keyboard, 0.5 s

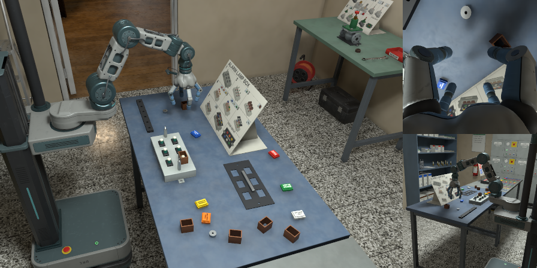R -50 939 1531, 0 100 0, 95 0 33, 99, tips 0 -59 158, 59 0 158, 0 59 158, -60 0 157. Base. Camera 1045, 2 60 80, 100 -3 0

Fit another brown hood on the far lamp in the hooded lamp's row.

> a1 f33 w78
